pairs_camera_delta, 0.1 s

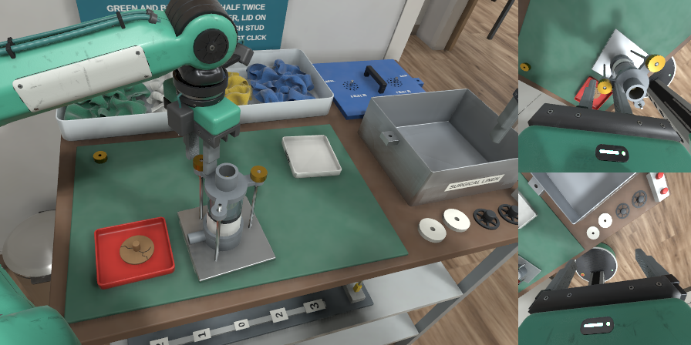R 429 -50 579, -12 69 72, 98 17 -1, 110. L -90 -22 582, -11 69 72, 70 56 -43, 32. Base. Camera 591, 12 -69 -72

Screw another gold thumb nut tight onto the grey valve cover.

R: position x=+0 y=+0 z=+0 rotation rx=+0.1 ry=+0.0 rz=+0.0 | L: position x=+1 y=+0 z=+0 rotation rx=+2.2 ry=-15.2 rz=-16.4 grip=+6 | base forward=+0 left=+0 turn_left=+0.0
